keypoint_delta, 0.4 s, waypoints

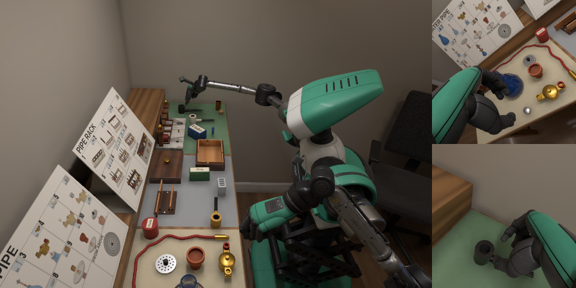R -134 788 1490, -35 93 6, -10 -10 99, 16, tips 15 25 124, 16 69 125, 7 44 74, -10 41 66, -22 39 60. L 141 604 451, 0 100 0, 100 0 5, 31, tips 15 -24 124, 23 -70 125, 6 -70 125, -10 -41 66, -21 -39 59. Base. Camera 867, 3 59 81, 100 -5 0

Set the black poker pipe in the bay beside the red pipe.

R497566502500500504501500495t500499500i500500500m500500500r500500499l500500500 L500500500504500501495500500t500500500i500500500r500500500l500500500
